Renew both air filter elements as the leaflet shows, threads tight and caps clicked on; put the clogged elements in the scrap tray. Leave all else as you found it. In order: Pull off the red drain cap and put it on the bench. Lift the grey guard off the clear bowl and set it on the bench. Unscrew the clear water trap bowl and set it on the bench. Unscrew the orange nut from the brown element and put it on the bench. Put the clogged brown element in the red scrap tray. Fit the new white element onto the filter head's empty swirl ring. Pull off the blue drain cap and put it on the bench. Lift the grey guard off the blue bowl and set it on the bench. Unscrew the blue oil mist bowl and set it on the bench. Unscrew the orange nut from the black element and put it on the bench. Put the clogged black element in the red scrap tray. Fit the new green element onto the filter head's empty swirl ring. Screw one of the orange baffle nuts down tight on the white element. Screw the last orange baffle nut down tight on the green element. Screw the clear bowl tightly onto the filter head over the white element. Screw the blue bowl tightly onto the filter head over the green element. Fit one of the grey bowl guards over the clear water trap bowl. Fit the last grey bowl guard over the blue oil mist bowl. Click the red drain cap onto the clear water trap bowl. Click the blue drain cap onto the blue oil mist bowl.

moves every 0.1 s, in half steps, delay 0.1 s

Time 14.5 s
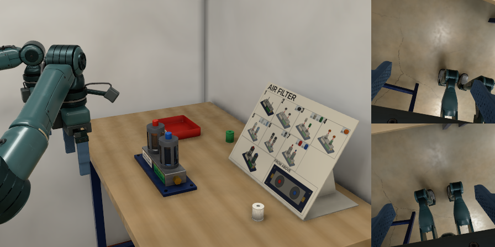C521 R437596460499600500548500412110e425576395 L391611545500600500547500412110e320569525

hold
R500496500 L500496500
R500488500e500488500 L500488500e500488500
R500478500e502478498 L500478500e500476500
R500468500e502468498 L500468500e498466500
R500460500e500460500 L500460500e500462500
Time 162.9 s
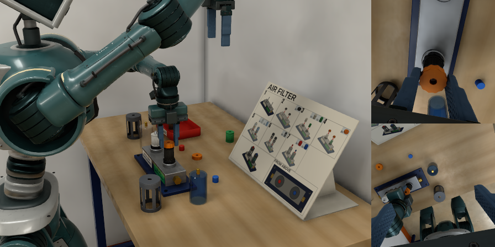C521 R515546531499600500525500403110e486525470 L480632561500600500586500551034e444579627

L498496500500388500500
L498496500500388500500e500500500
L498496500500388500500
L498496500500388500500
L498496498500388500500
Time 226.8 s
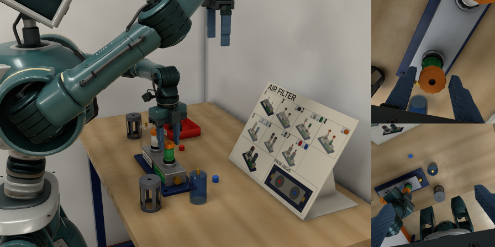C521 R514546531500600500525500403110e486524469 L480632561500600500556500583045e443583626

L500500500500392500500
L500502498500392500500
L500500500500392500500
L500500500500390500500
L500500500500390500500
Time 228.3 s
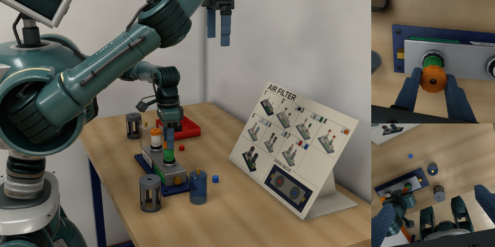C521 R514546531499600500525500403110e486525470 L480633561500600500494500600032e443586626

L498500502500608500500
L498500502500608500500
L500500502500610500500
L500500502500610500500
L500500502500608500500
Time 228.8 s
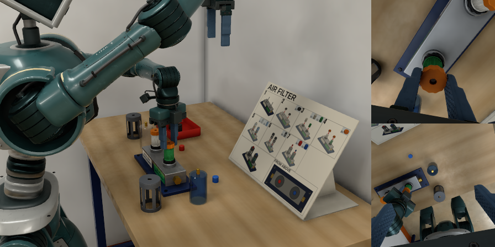C521 R514546530499600500525500403110e486525470 L480633561500600500583501556032e444582626

L500500502500608500500
L500500502500610500500
L500500502500610500500
L500500502500610500500
L500500502500610500500
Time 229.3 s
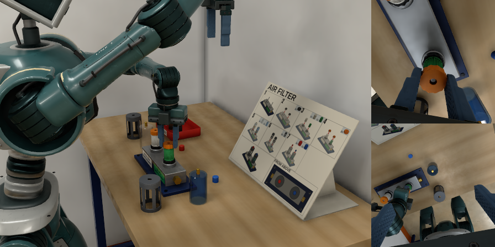C521 R514546530500600500525500403110e486525470 L480633561499600500585500447032e444580626

L500500502500610500500e500488502
L500500502500608500500
L500500502500608500500
L500500502500608500500
L500500502500610500500
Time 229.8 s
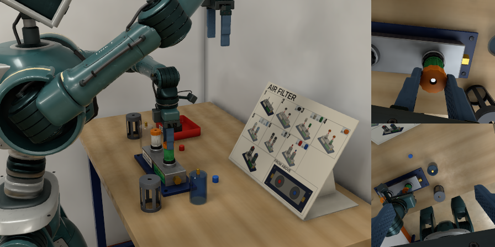C521 R514546530499600500525500403110e486525469 L480633561500600500508500400032e444578627

L502500502500610500500
L502500502500606500500
L500500502500588500500
L500500502500566500500
L500500502500536500500e502488500
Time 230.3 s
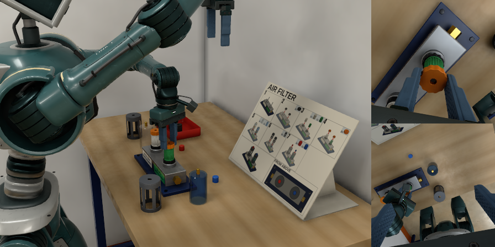C521 R514546530499600500525500403110e486525469 L480633561500600500428500430032e444577627

hold
hold
hold
L500500502500474500515
L500500502500444500512
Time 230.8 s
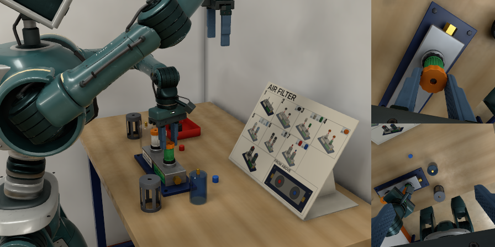C521 R514546530500600500525500403110e486525470 L480633561500600500430500429034e444576627

L500500500500416500500
L500500498500396500500
L500500498500388500500
L500500500500388500500
L500500500500388500500
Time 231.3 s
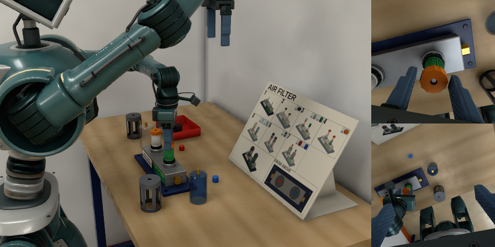C521 R514546531499600500525500403110e486525470 L480633561500600500517500401044e444578627

L502500500500388500500
L500500500500386500500
L500500500500386500500
L500500500500388500500
L500500500500388500500e498504500
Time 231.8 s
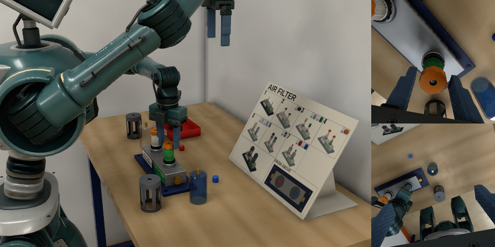C521 R514546531499600500525500403110e486525470 L480633561499600500598501478044e444581627

L500500500500388500500
L500502500500388498500
L500502500500388498500
L500500500500388500500
L500500500500388500500
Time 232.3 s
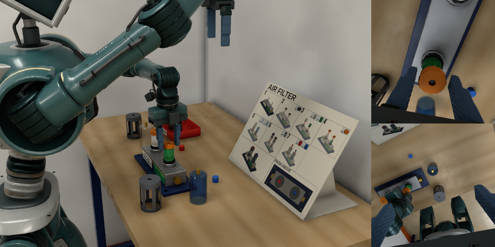C521 R514546531499600500525500403110e486525469 L480633561500600500566500575044e443583626

L500500500500386500500e500502500
L498500500500386500500
L500500500500388500500
L500500498500388500500
L500500500500388500500
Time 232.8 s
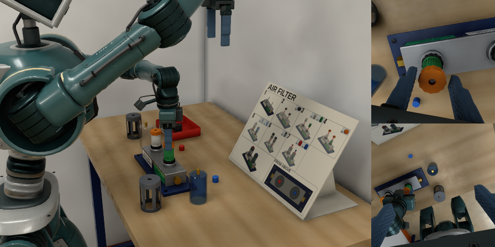C521 R514546531499600500525500403110e486525470 L480633561500600500475500597044e443585626

L500500500500388500500
L500500500500390500500
L500500500500408500500
L500500500500438500460
L500500500500490500460
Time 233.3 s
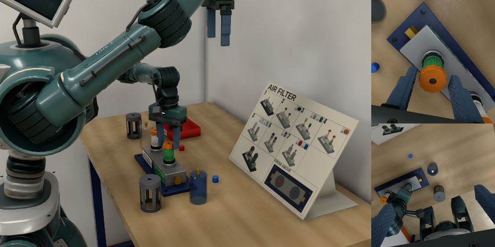C521 R514546531499600500525500403110e486525470 L480633561500600500409500542037e442589625

L500500500500542500460
L500500500500582500464
L500500500500606502500
L498500500500614500500e503480504
L498500500500614500500
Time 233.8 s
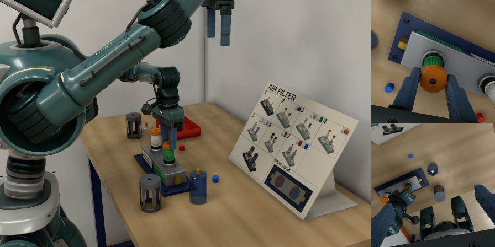C521 R514546531499600500525500403110e486525470 L480633561500600500463500593034e443586626

L498500500500614500500
L498500500500614500500
L498500502500616500500
L498500502500616500500
L498500502500614500500
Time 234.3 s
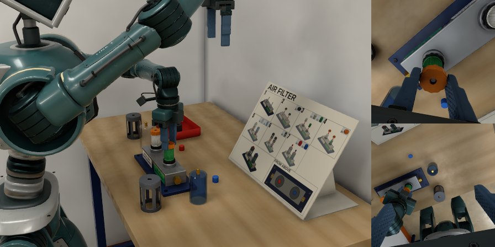C521 R514546530499600500525500403110e486525470 L480633561500600500573500568034e443583626

L498500502500614500500
L498500502500616500500
L499500504500616500500
L501500504500614500500
L501500504500614500500e501482504
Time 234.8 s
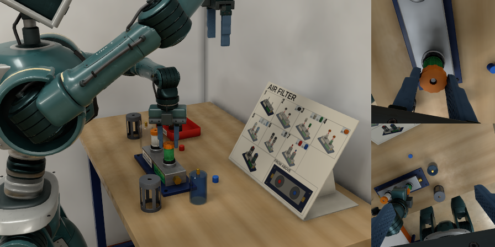C521 R514546530499600500525500403110e486525470 L480633561500600500597500477034e444581627

L501500504500614500500
L501500504500614500500
L501500504500614500500
L503500504500612498500
L502500502500596498500
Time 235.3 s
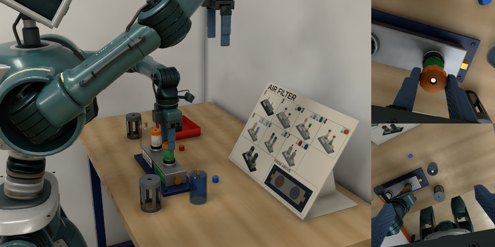C521 R514546530500600500525500403110e486525470 L480633561500600500516500401034e444578627

L502500502500574500500
L502500502500560500500
L500500502500548500500
L498500502500526500500
hold
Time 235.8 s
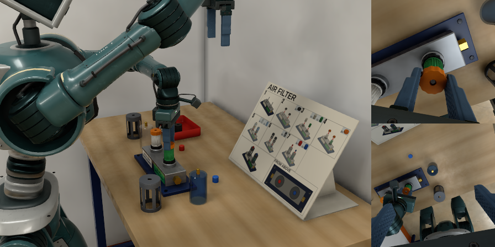C521 R514546530499600500525500403110e486525470 L480633561500600499475499403032e444577627

hold
L498500502502514500500
L498500502502526500500
L498500502500528500500
L498500502500524500500
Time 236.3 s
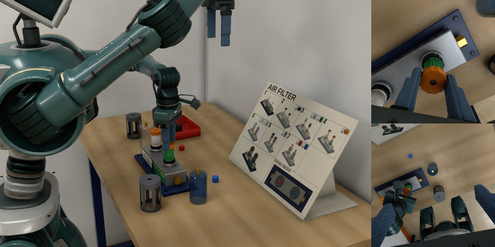C521 R514546530499600500525500403110e486525470 L480633561500600499460499408032e444577627

L498500502502514500500
hold
L498500502500504500500
hold
hold
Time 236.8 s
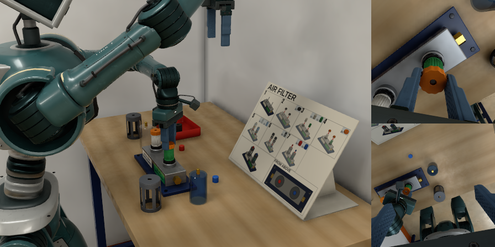C521 R514546530499600500525500403110e486525470 L480633561500600499457499410032e444577627

L498500502502502500516
hold
hold
hold
L502498500500496500500
L502488500500476500500
